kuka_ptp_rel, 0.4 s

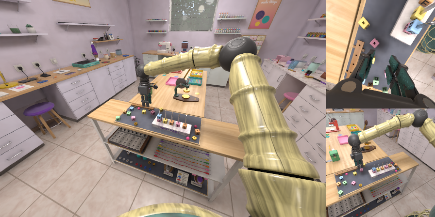R joints 121 20 54 85 -56 -72 -16, 826 -42 138, -2 0 -100, -91 41 1, 40. Torso joints 495. Base. Head -12 36. Camera 136 -19 579, 79 -17 -59, -21 -98 0

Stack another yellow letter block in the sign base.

PTP_REL {A1 -5.09, A2 -4.00, A3 0.23, A4 -6.97, A5 -0.78, A6 0.78, A7 -5.25}
